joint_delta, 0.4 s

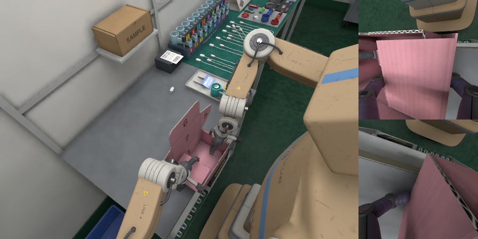R joints 103 5 -123 111 -55 -13 86, 355 -93 807, 20 8 -98, -28 96 2, 7, tips 0 -20 130, 0 4 129. L joints 83 29 -86 109 -68 -2 78, 357 79 866, 0 -43 -90, -1 90 -43, 88, tips 0 49 147, 0 -56 148. Torso joints 462. Base. Camera 179 316 1644, 37 -45 -81, -82 -56 -7

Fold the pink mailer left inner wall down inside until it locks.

R492504495504509483494493t500507497i500495497 L566400418484467467551456t500475497i500523498 T499 B500500500
